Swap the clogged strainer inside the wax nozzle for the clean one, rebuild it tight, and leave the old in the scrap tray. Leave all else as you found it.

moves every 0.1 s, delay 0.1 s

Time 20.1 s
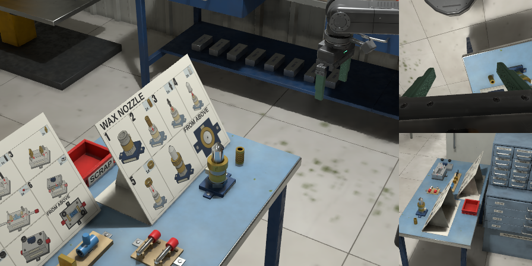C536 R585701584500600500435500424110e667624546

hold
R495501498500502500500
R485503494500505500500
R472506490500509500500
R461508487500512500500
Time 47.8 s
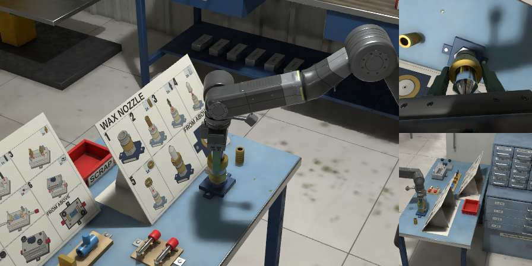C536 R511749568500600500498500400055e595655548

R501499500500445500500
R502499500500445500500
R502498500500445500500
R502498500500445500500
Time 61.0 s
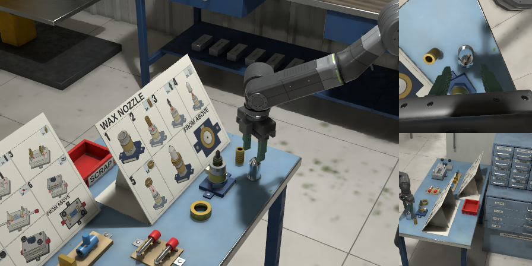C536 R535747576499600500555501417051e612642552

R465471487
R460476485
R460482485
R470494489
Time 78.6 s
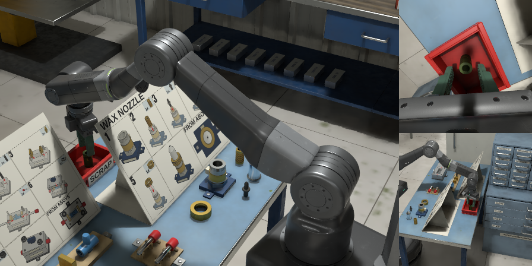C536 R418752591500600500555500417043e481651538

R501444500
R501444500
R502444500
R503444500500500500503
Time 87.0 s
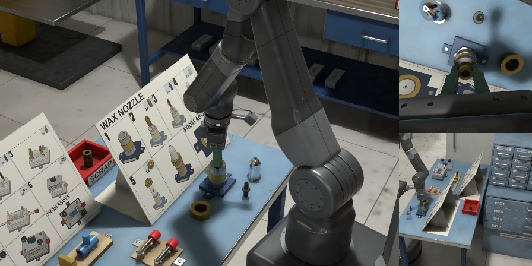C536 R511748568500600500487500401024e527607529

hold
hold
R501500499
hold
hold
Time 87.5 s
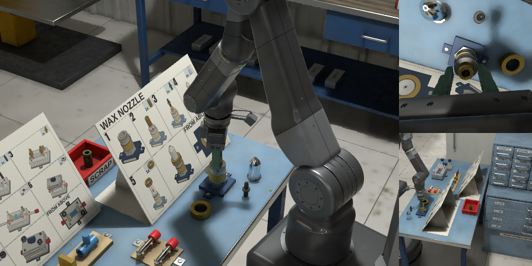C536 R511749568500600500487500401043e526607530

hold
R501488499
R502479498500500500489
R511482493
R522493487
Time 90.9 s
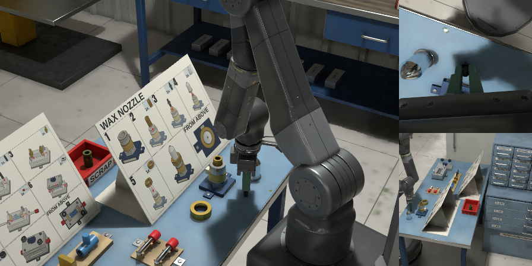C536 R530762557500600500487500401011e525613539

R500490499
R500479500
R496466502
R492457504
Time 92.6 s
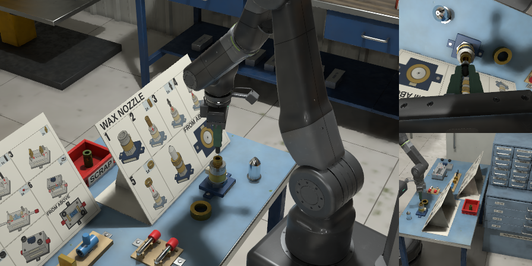C536 R511733568500600500487500401011e537600519

R501514499
R500514499
R500515499
R500514500
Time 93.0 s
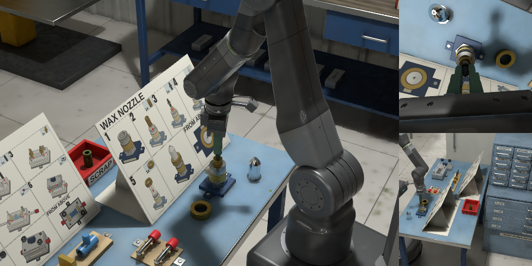C536 R511739568500600500487500401011e533602523

R501510500
R501505499500500500519
hold
hold
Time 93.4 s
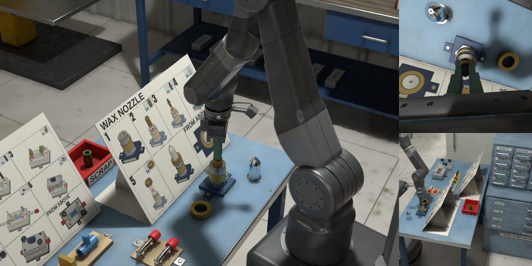C536 R511743568500600500487500401011e530604526

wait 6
R501499499
hold
hold
hold
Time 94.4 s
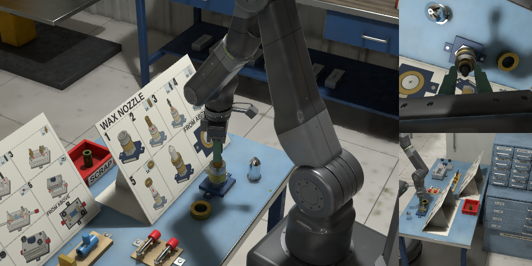C536 R511743568500600500487500401030e530604526

R501488500
R502478500500500500523
R507478501
R514485504
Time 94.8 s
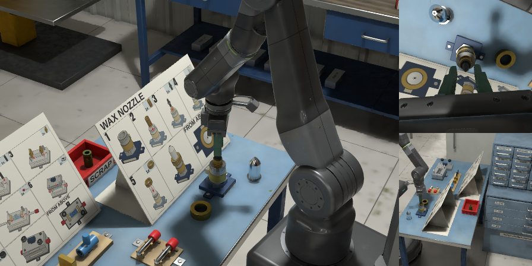C536 R511738568500600500487500401030e534602523

R527497510
R538508514
R544517515
R543521514
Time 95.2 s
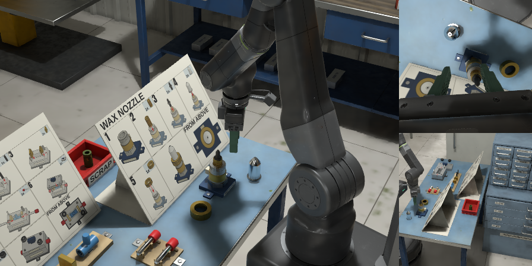C536 R525738573500600500487500401053e539601524

R533521511
R521517507
R510509503
R503503500
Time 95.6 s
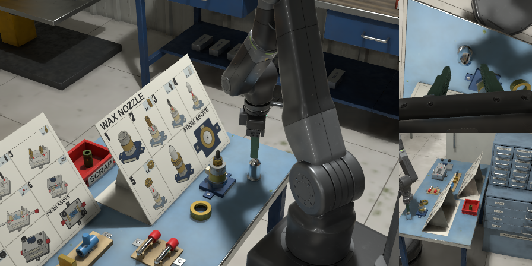C536 R536745577500600499487499401053e541605535

hold
hold
R500509499
R500519498
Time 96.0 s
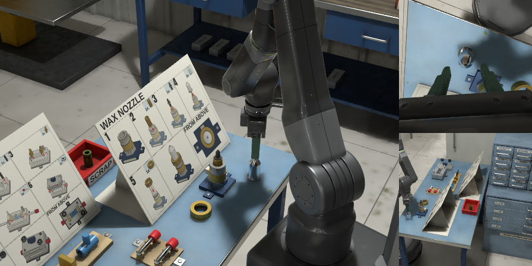C536 R537746577500600500487500401053e541605535

R500525499
R500526499
R501526499
R501524499
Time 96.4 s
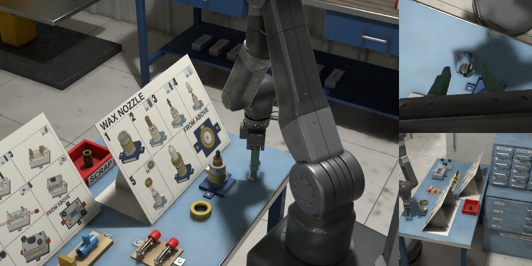C536 R537758577500600500487500401053e536611544

R500516499
R500507499
hold
hold
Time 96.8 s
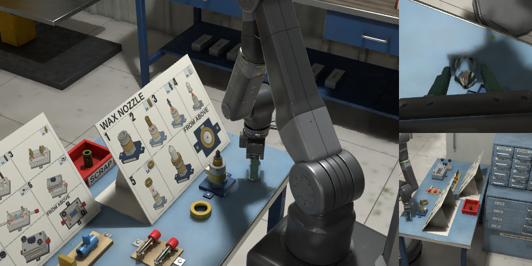C536 R537764577500600500487500401053e533616551

R500499499500500500460
R500499499500500500460
R500500499500500500460
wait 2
R500499499501500500464
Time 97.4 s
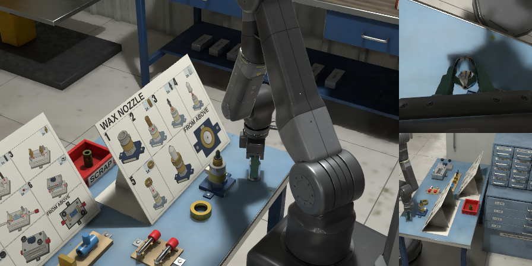C536 R537764577500600500487500401033e533617551

R500497499
R499488499
R497476498
R491463495
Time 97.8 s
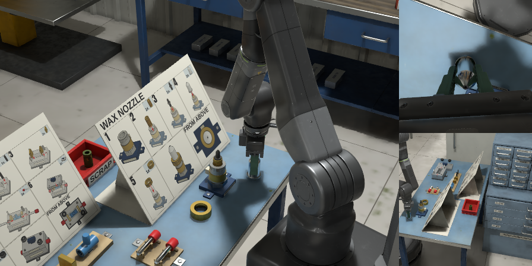C536 R537762577500600500487500401033e533615549

R483454493
R477452491
R474454490
R471457489
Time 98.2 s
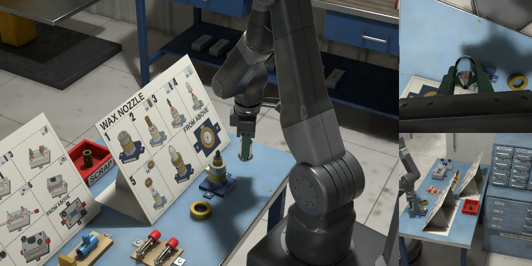C536 R529741574501600501487501401033e539604531

R469460488499500501500
R468468489
R471478490
R479495493
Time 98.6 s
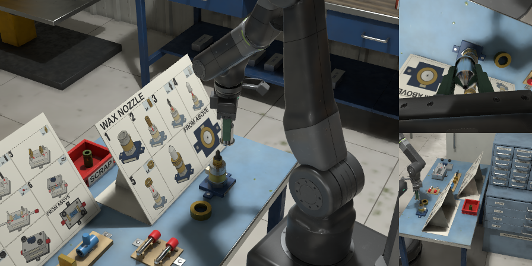C536 R515726569500600500487500401033e543598516

R489507496
R496508498
hold
hold
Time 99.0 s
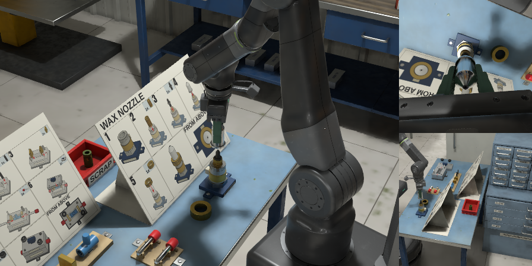C536 R511728568500600500487500401033e541598516

hold
R500506500
R500513500
R500517500
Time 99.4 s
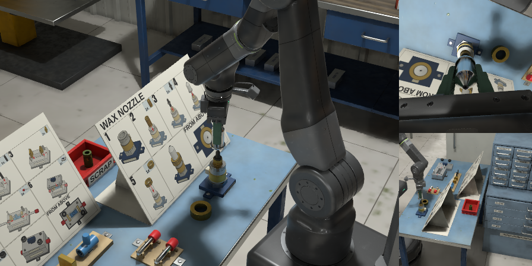C536 R511730568500600500487500401033e540599516

R501517500
R501517499
R501517499
R500517499
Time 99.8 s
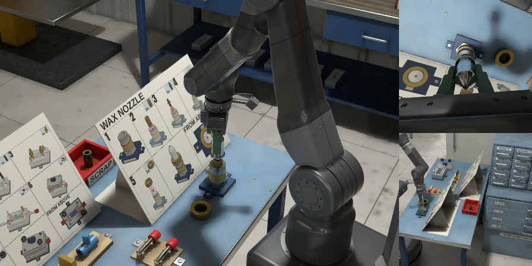C536 R511738568500600500487500401033e535602522

R500515499
R501510499
R501505499500500500518
hold
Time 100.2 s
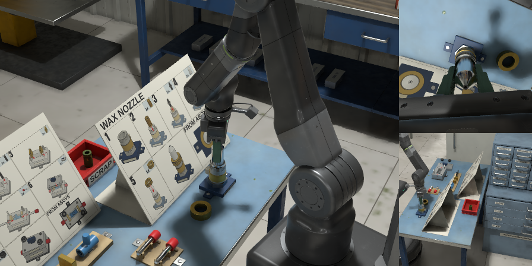C536 R511743568500600500487500401033e530605526

hold
hold
hold
hold
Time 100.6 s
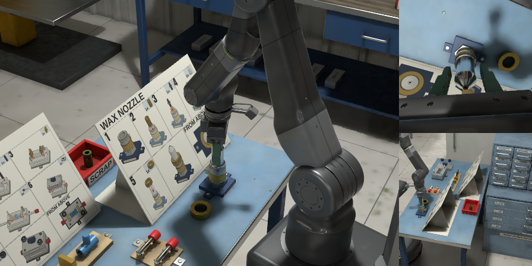C536 R511744568500600500487500401051e530605526

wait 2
R501489500
R501477500
R501469499
R500466497500500500525
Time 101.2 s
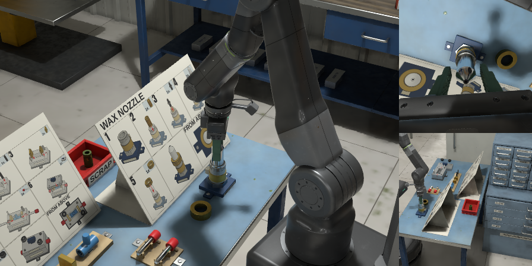C536 R511739568500600500487500401051e533603523

R496471490
R492481480
R487492467
R483501457
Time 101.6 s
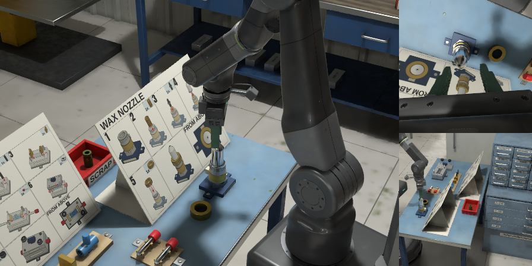C536 R509727564500600500487500401054e541598513

R482512455
R483522459
R487532470
R492540481
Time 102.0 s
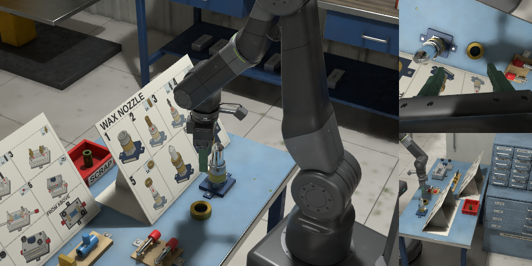C536 R502732546500600500487500401076e537597507

R497546490
R499547497
R501538500
R501526500
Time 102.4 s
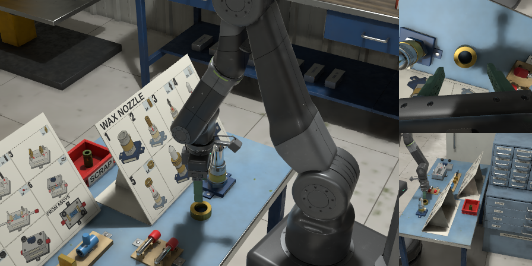C536 R499751540500600500487500401076e518606513

R501513499
hold
hold
R501499500
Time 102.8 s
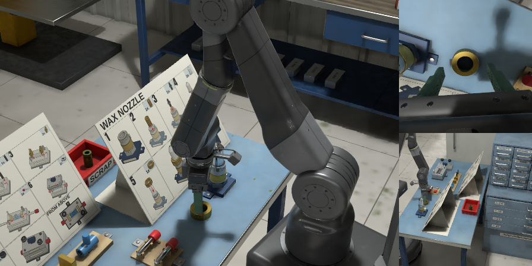C536 R499758540500600500487500401076e511611517

R501501500
R500508500
R500516500
R500521501
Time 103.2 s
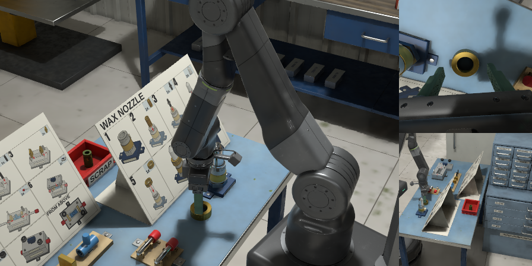C536 R499760540500600500487500401076e509612518

R501521500
R501514500
R501506500
hold
